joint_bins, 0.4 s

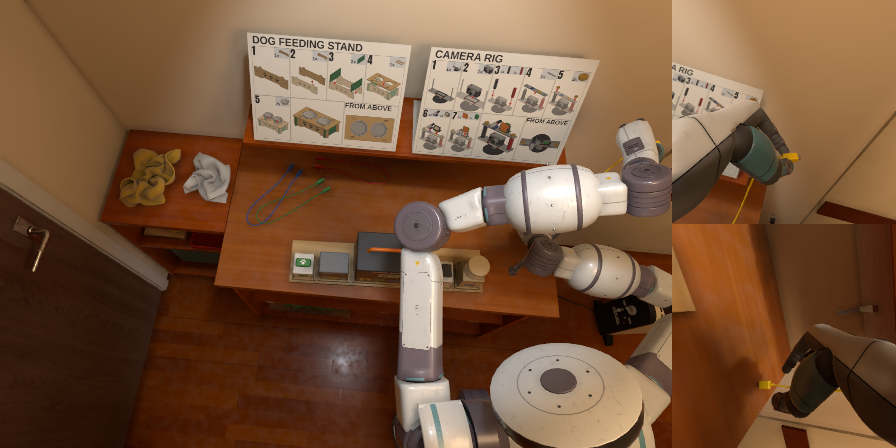R joints 103 58 -72 135 28 -102 37, 658 -281 866, 16 -61 -78, 97 24 1, 23, tips 21 28 153, 23 88 155, 9 55 93. L joints 140 -1 -63 91 51 -86 116, 691 -368 1315, 23 -72 -65, -97 -23 -9, 0, tips 22 -44 153, 24 -72 155, 9 -56 79. Torso joints 291. Base. Camera 195 415 2181, 38 -4 -93, -8 -100 1

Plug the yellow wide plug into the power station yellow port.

127 129 128 128 127 128 128 50 128 128 128 128 128 128 128 128 128 128 127 128 128 128 128 128 1 128 128 128 128 128 128 128 128 128 128 128 128 128
